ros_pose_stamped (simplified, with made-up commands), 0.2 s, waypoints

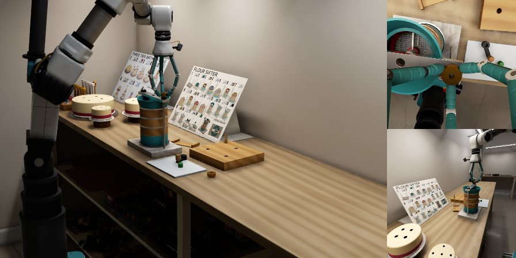R 480 80 248, 0 0 -100, -9 -100 0, 25, tips 0 -19 199, 17 10 199, -17 9 199. Base. Camera 4 -1943 674, 27 93 -26, 96 -28 0
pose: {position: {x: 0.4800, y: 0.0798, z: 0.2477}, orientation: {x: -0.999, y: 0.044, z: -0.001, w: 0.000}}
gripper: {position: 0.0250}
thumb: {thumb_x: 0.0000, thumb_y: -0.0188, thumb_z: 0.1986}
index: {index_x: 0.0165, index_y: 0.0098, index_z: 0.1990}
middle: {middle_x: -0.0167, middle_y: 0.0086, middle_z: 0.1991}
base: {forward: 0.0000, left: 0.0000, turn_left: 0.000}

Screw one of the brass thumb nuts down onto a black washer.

pose: {position: {x: 0.4800, y: 0.0798, z: 0.2477}, orientation: {x: -0.981, y: -0.192, z: -0.001, w: 0.001}}
gripper: {position: 0.0308}
thumb: {thumb_x: 0.0000, thumb_y: -0.0214, thumb_z: 0.1986}
index: {index_x: 0.0194, index_y: 0.0113, index_z: 0.1993}
middle: {middle_x: -0.0199, middle_y: 0.0103, middle_z: 0.1996}
base: {forward: -0.0003, left: 0.0002, turn_left: -0.001}
